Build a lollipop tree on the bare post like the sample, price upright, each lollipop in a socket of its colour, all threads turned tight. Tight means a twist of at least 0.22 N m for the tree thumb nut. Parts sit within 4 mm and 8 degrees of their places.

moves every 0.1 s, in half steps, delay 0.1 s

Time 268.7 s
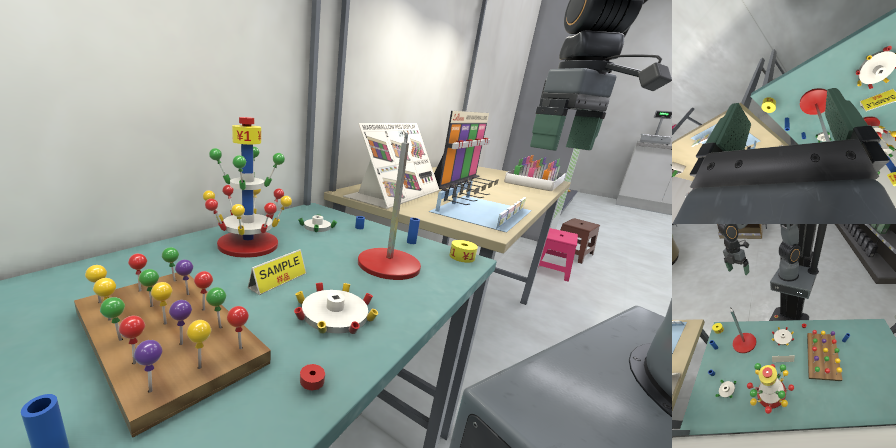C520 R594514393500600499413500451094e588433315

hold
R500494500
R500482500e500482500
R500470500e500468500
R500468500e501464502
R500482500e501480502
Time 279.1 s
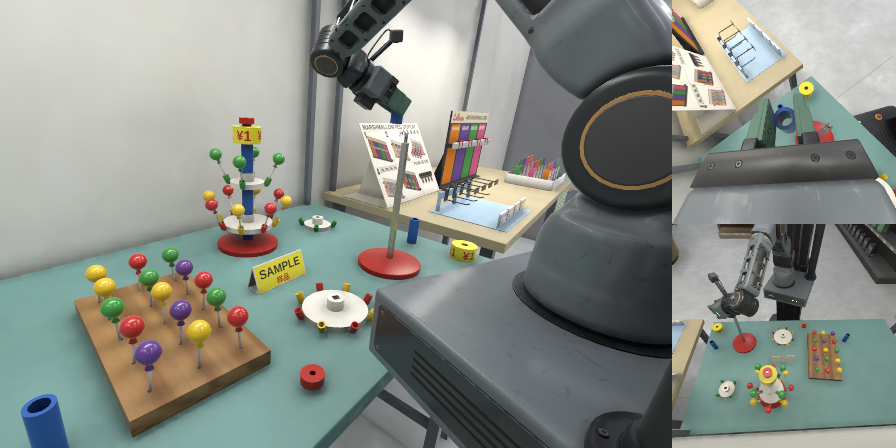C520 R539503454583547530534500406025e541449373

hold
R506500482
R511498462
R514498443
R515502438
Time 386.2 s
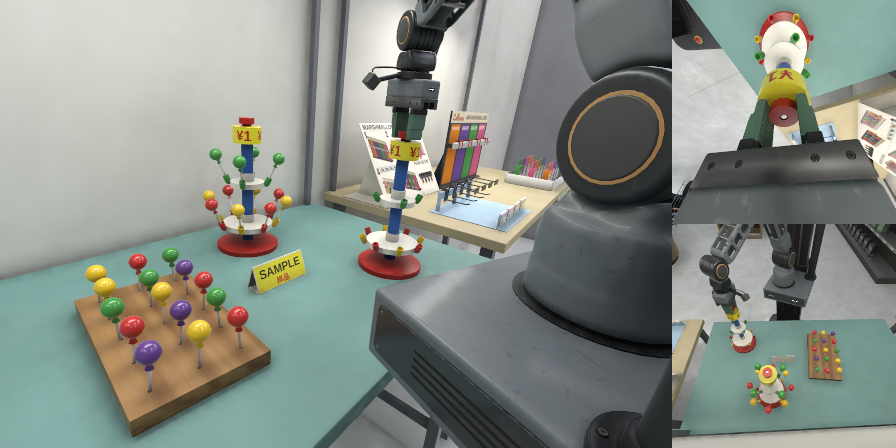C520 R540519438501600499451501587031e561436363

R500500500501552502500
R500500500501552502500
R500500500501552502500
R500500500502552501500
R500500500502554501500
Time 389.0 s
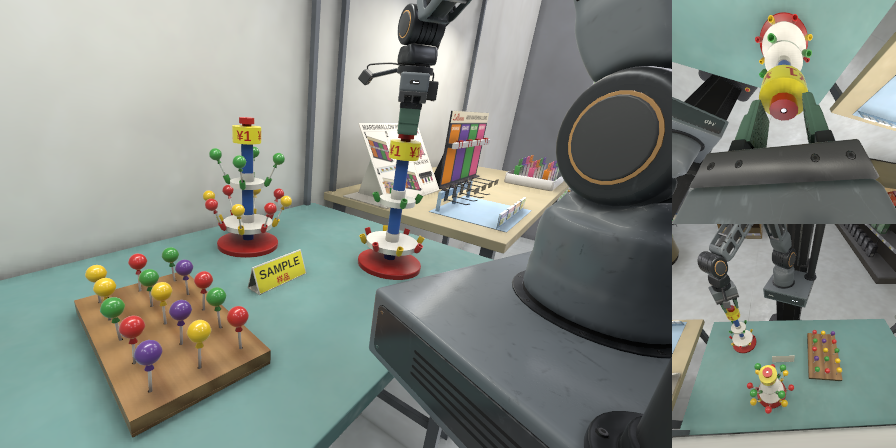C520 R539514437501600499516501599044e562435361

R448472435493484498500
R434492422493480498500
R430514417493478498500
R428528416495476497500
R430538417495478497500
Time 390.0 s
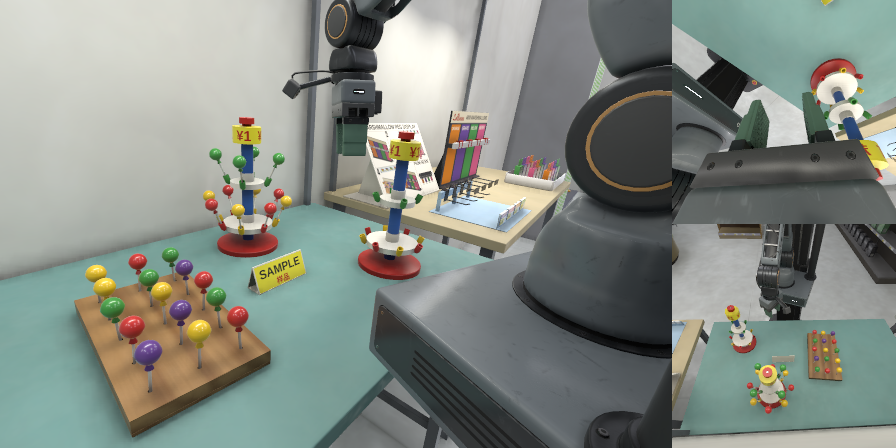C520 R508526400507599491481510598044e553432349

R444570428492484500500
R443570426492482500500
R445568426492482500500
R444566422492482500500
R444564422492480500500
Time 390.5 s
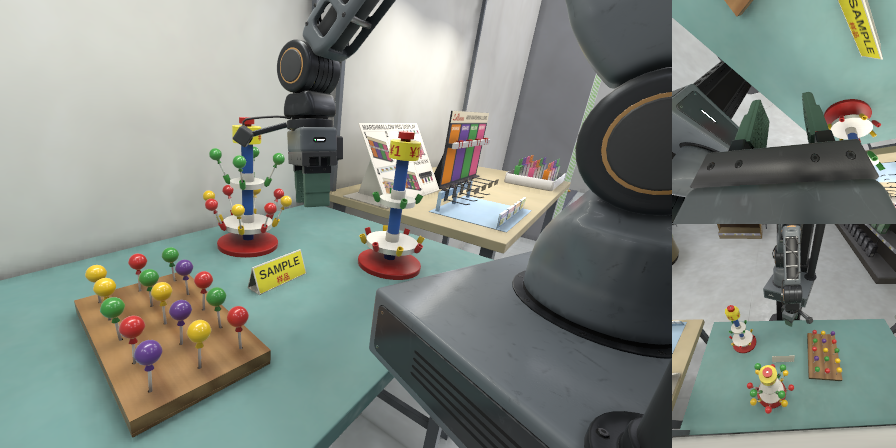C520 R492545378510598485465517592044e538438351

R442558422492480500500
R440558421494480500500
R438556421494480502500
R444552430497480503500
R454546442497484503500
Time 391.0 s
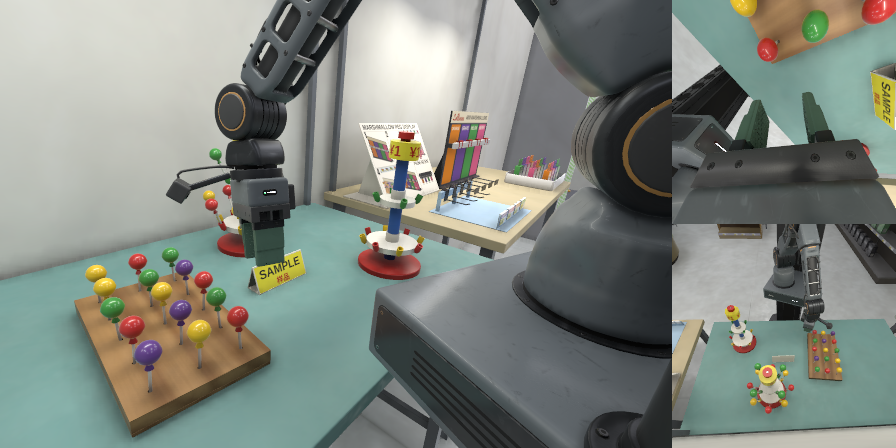C520 R479559360513598482451522584044e525445348

R466538457497490503500
R481530474499494502500
R493520487
hold
hold
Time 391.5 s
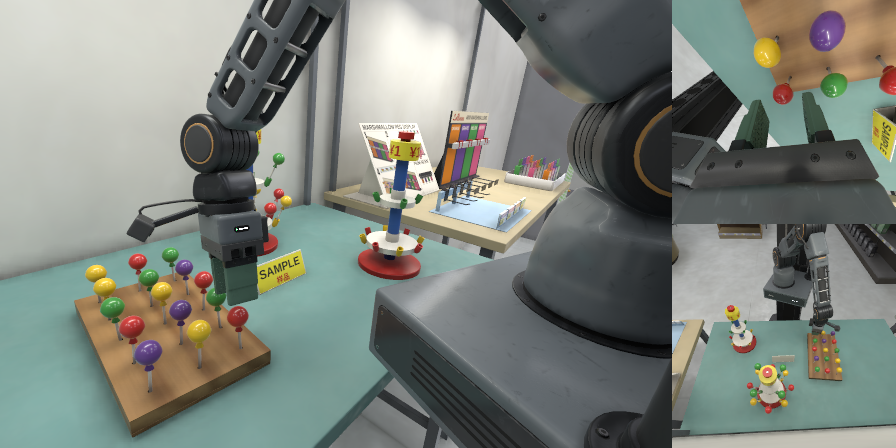C520 R473567352513598482444522580044e517452345

hold
hold
hold
R501502502
hold
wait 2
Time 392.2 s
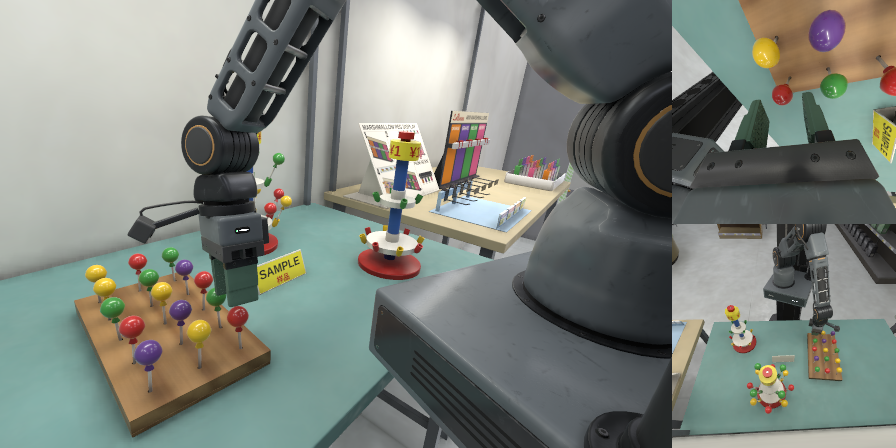C520 R473567352513598482444522580044e517452345

R503512495
R504526491
R506538490
R506540492498500501500
R506534492
R503524495
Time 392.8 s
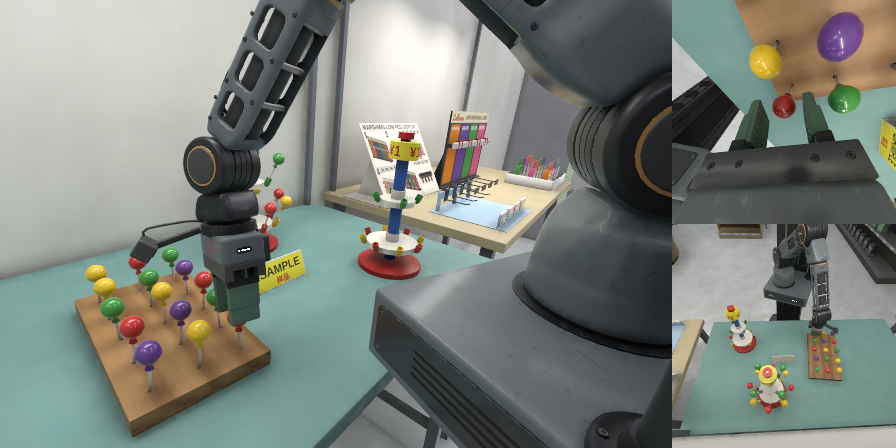C520 R474574350513597482444522580044e514455346

hold
R500504500
hold
hold
R500498500500500500478
hold
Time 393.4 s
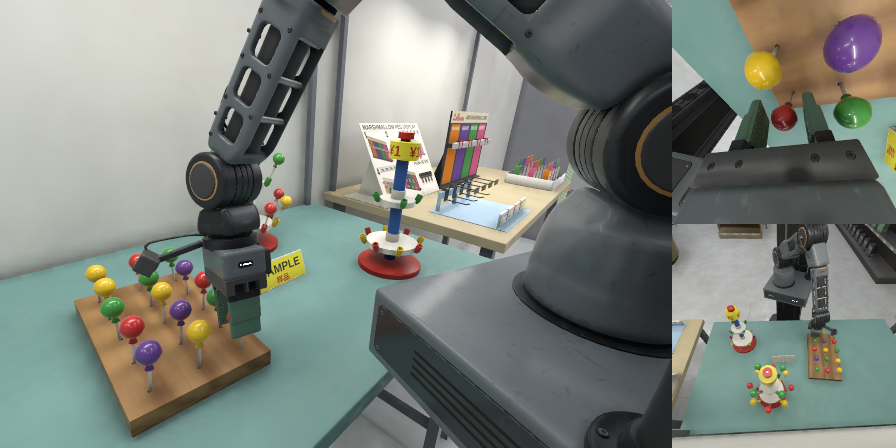C520 R474577350513597481444523580044e512457346

hold
hold
hold
hold
R500498500
R500480500
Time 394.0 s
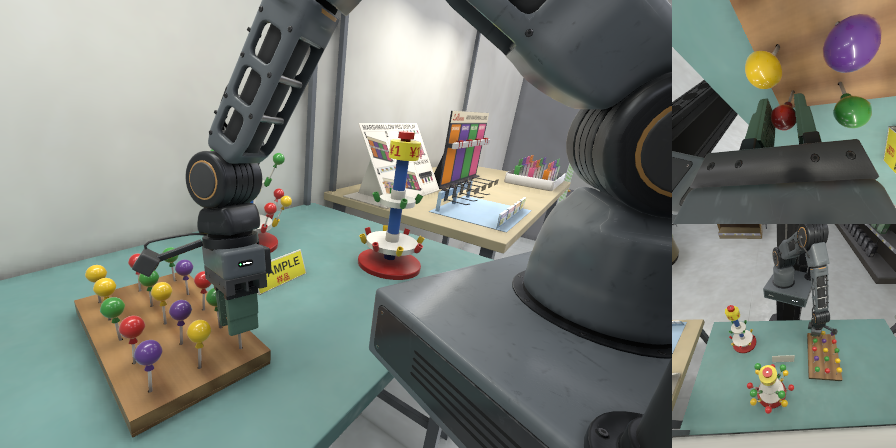C520 R474577350513597481444523580027e512457346

R505460503
R523446517501502502500
R547444535502504501500
R570456554503504505500
R583474565504506507500
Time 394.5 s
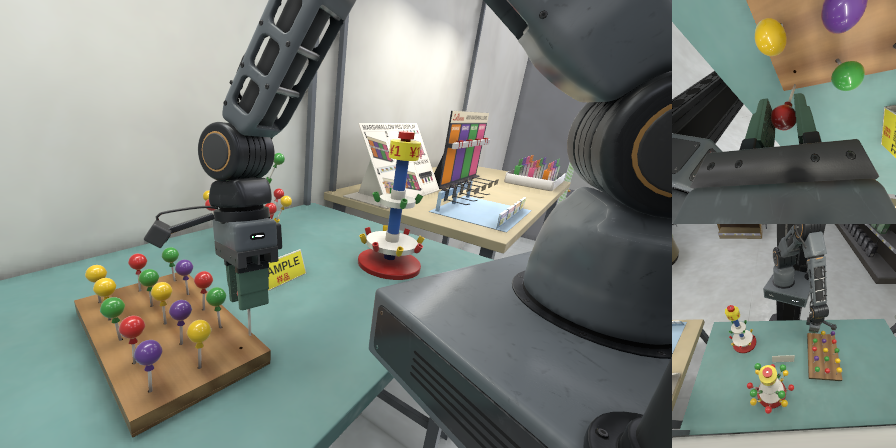C520 R479567353511598482445521581027e520449346

R589488572504508509500
R588496576505508511500
R587498578507508513500
R586498581509510512500
R585496579509510510500
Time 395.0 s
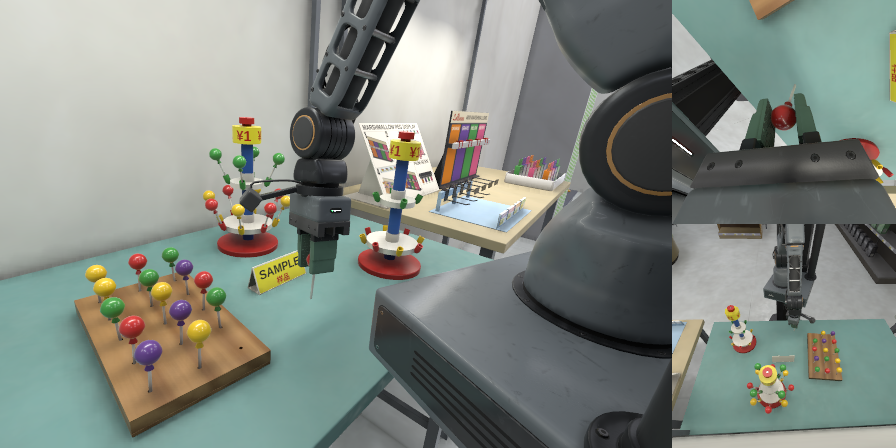C520 R503563373499599486450512586027e538440356

R586494576507508511500
R590490575507506511500
R590488573507508511500
R591484569506508509500
R593482569504508509500
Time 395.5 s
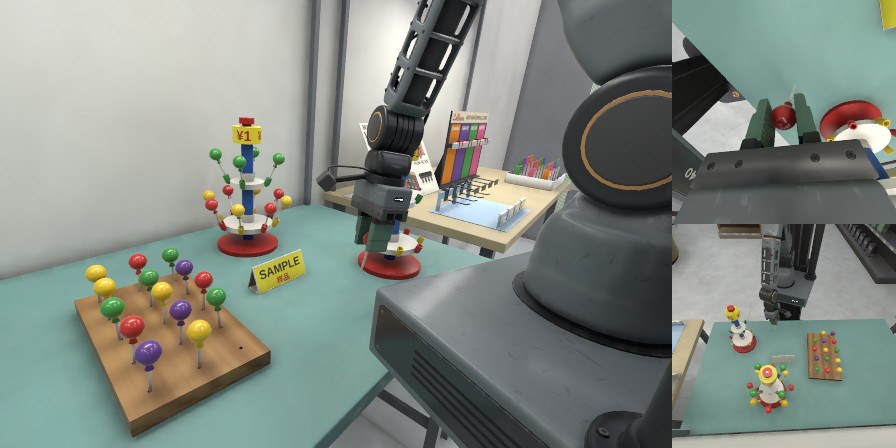C520 R523561391489599491455503589027e550437361

R595482568505508511500
R593482571507510511500
R591486571508510508500
R587490572510510508500
R575500565510508506500
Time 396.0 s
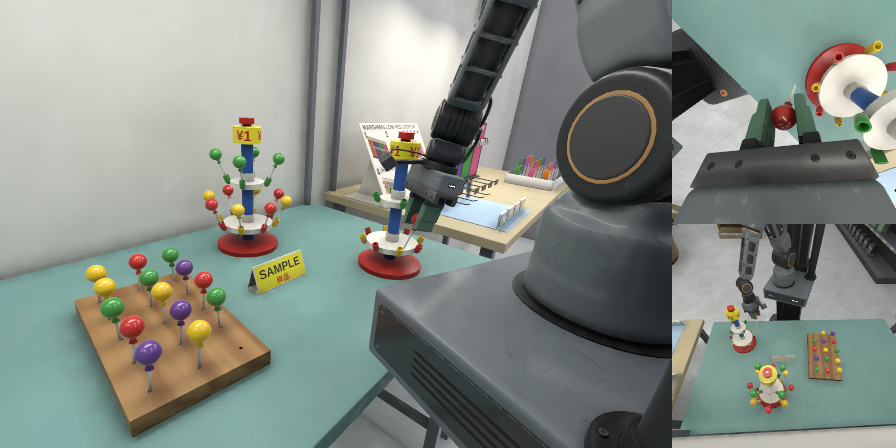C520 R547556408479598497462494592027e565436365

R560506556507506504500
R535514540507504502500
R517516526
R506512513
hold
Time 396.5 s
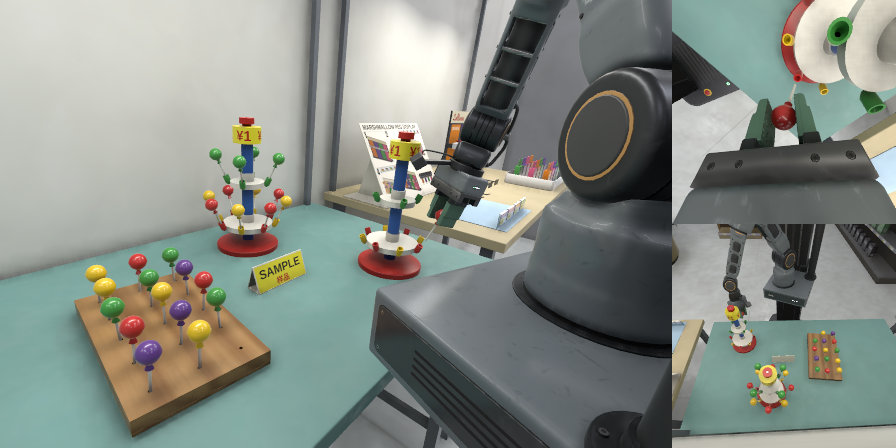C520 R559558421475597505467487594027e572440371

hold
hold
R494502500499500502500
R490506501495498505500
R488512503
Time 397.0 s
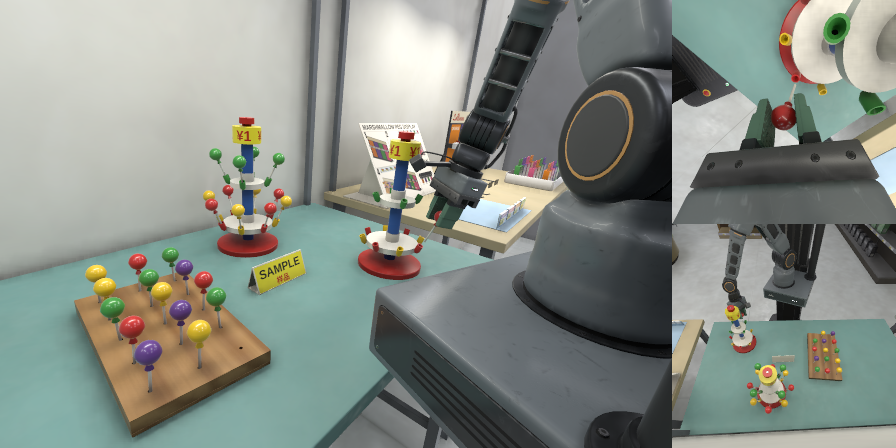C520 R559559421474597504467487594027e572440372

R491518506499498502500
R491522506
R493522506
R493520506
R495516503
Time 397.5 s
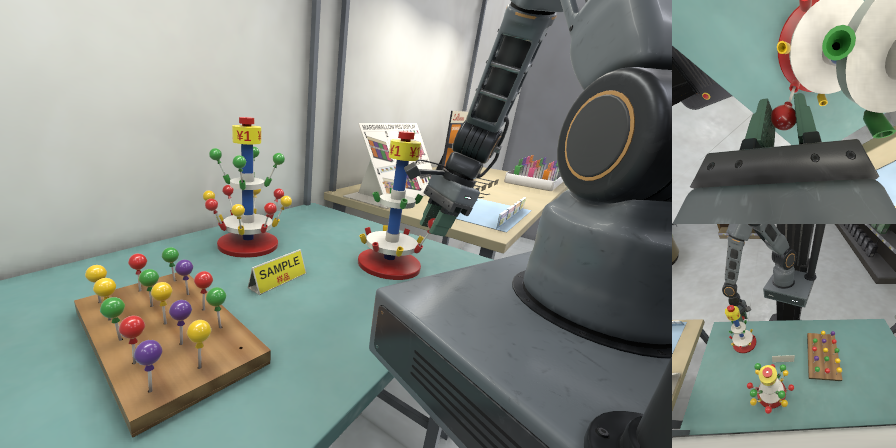C520 R557564423473596502466488593027e571444376

R497510503
hold
R500500500
hold
R500500500500500500517
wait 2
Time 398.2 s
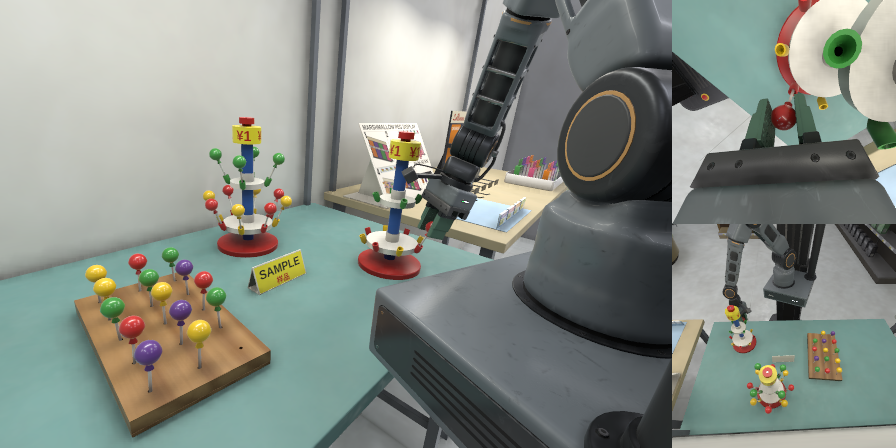C520 R556566423473596502466488593027e571445378

hold
hold
hold
R502498499
R506482498
R507464496
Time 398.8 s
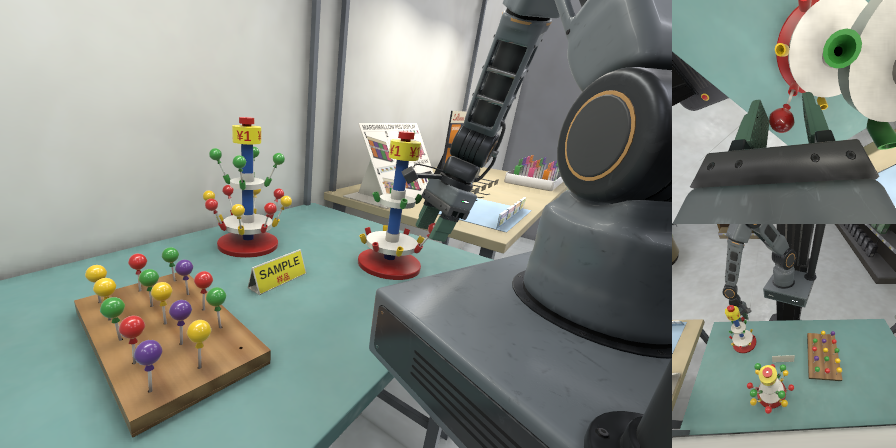C520 R556566423473596502466488593044e571445378

R499446482498498499500
R484440465495498497500
R460452442492494494500
R439470427492492492500
R426486422493492489500
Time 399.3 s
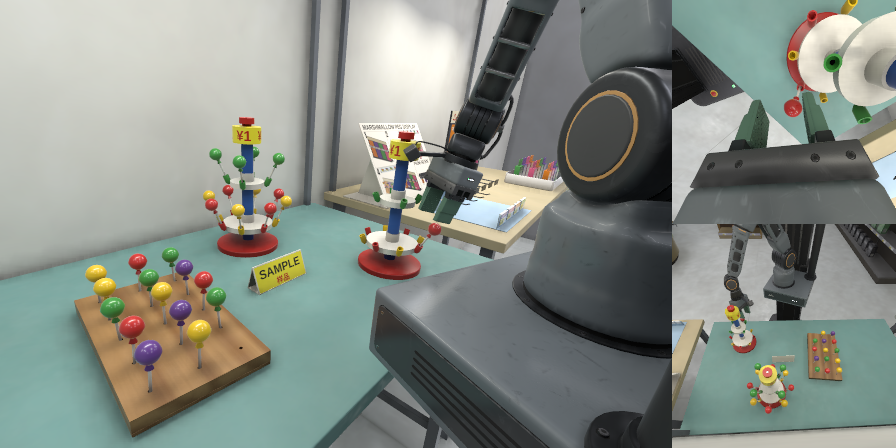C520 R554554416475597499464492593044e569437367

R420494426493492489500
R417500427494490491500
R416506431496490491500
R412510434496492491500
R411514437496492491500
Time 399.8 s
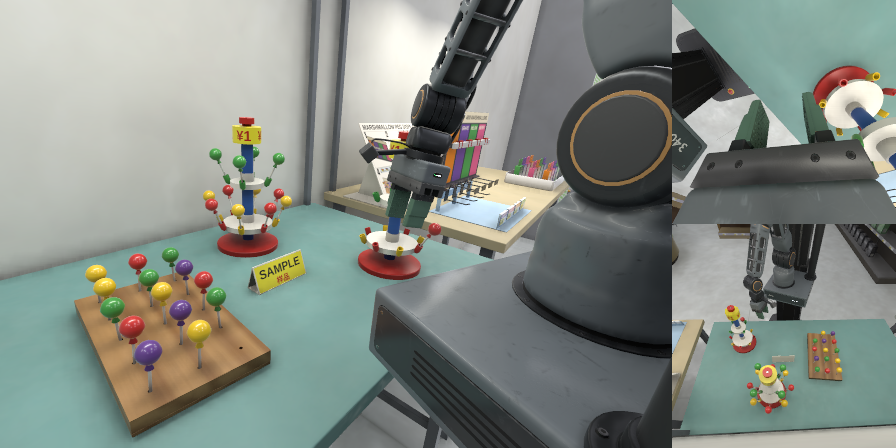C520 R533552397485599493456500590044e560433356

R411518439494494491500
R409520439494494491500
R409520439492494492500
R411520439492496492500
R413518436494496491500
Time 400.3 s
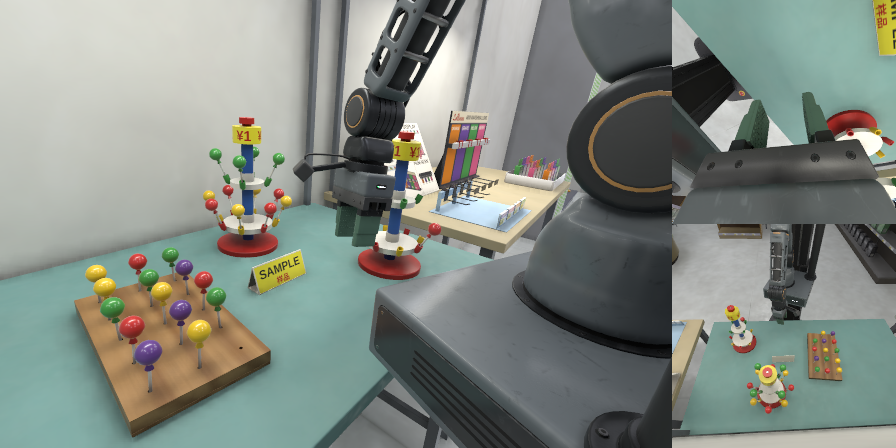C520 R509557379495599486451510587044e543437354

R410516433493496489500
R412514432493494489500
R414512434494494491500
R412510434496494491500
R412510434496494491500
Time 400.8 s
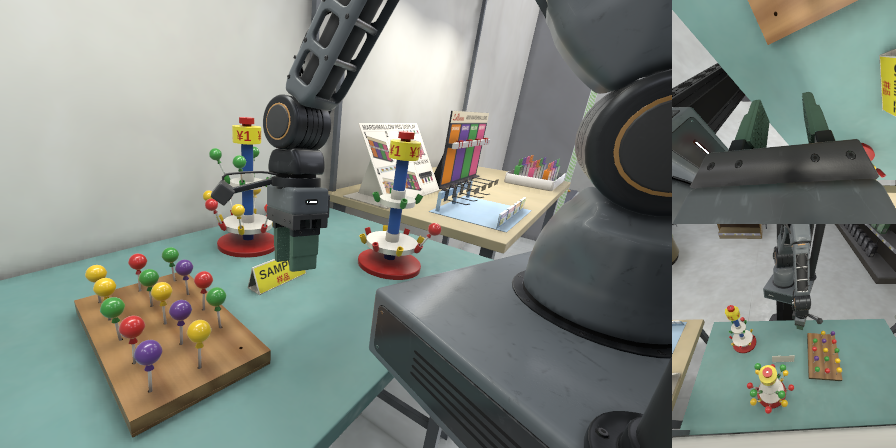C520 R487560362506598482448518584044e527444348

R412512434496494493500
R419512437499494496500
R432514446499494498500
R445518457499496498500
R463520470
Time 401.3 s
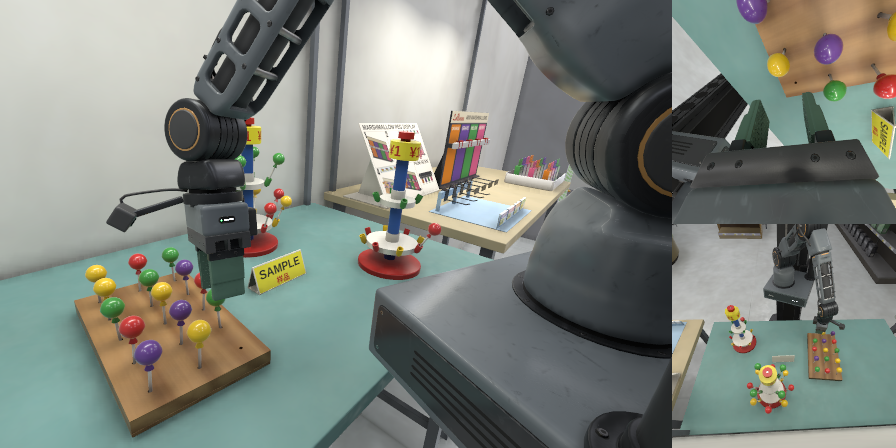C520 R468563347512598482445522581044e517451342

R483518482498498501500
R494510493
R498504499
hold
hold
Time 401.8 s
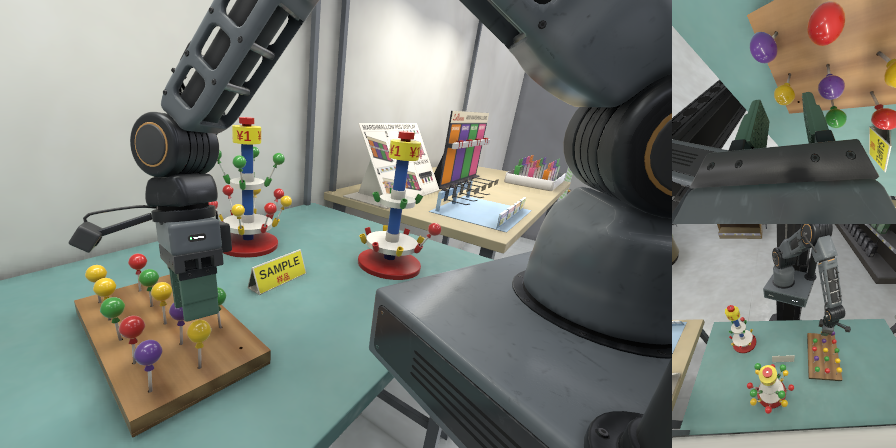C520 R463566343513597481444523580044e512455340

R503514497
R505528495
R506540492
R507540494
R507534494
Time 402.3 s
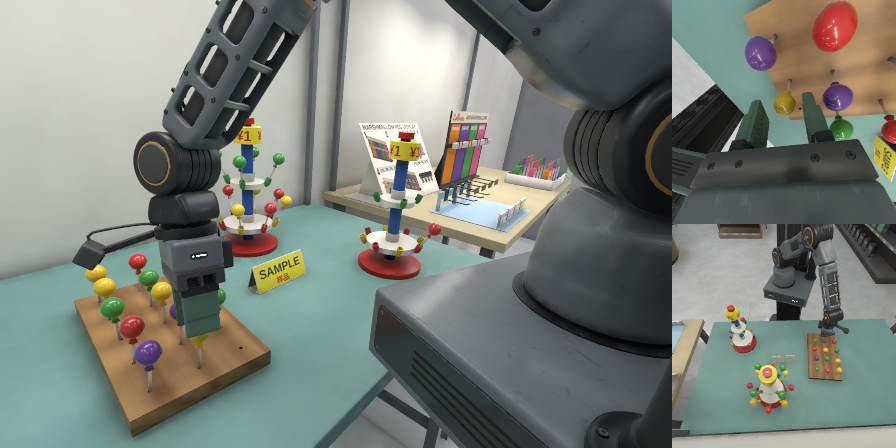C520 R464572341513597481444523580044e510458340

R503524495
hold
R500504500
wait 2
R500500500500500500478
hold
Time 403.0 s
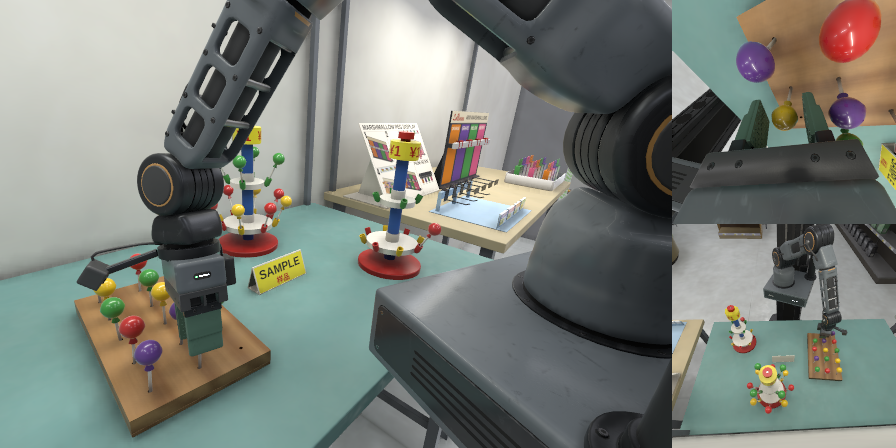C520 R464577341513597481444523580044e508461340

hold
hold
hold
hold
R501490502
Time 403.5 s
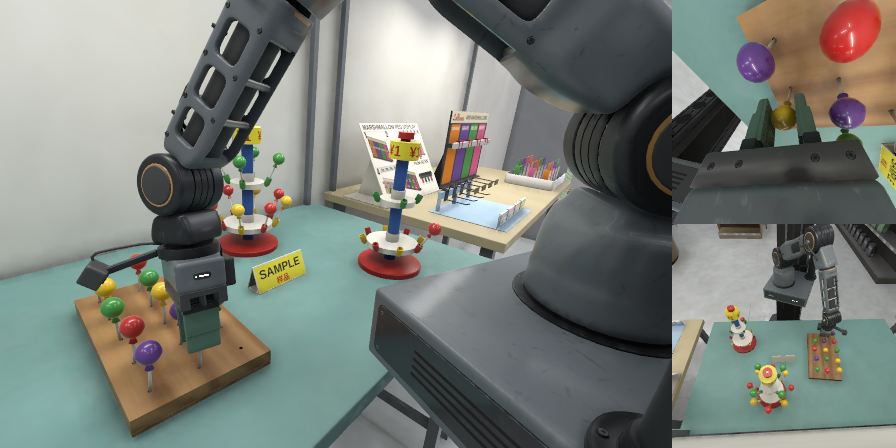C520 R464577341513597481444523580027e508461340

R500472500
R510454508502498499500
R527442524506492498500
R549446545510484497500
R568464561514478496500
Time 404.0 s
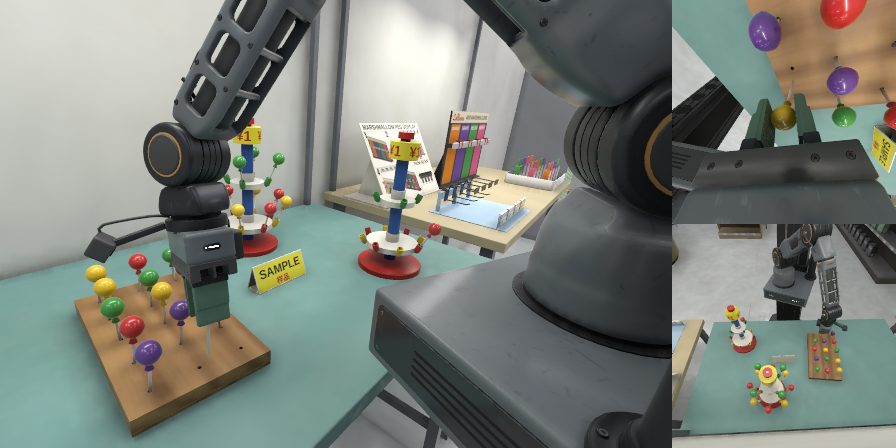C520 R468567344514598484442521578027e513454340

R579482572515476494500
R582492576515476494500
R582496576513476494500
R584498575513476494500
R586498576514476492500
